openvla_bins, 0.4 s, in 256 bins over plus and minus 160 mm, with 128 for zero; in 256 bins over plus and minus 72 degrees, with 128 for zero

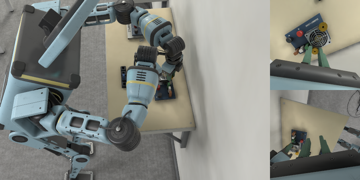R 52 -8 1335, 3 57 82, -86 44 -27, 29. L 171 -65 1506, 3 57 82, 59 -67 45, 20. Base. Camera 1272, -3 -57 -82

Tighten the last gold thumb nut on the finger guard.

128 128 128 128 128 128 67 128 128 128 128 128 128 80 128 128 128
